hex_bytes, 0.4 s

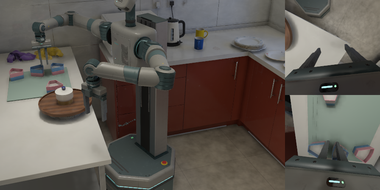R -699 977 2279, 1 100 0, -96 1 -28, 28. L -237 924 1494, 0 100 0, 79 0 -61, 104. Base. Camera 1104, 0 48 88, 100 0 0

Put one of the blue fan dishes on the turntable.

51589795F800804888C7A8017FC7FE8008008002F3800800800
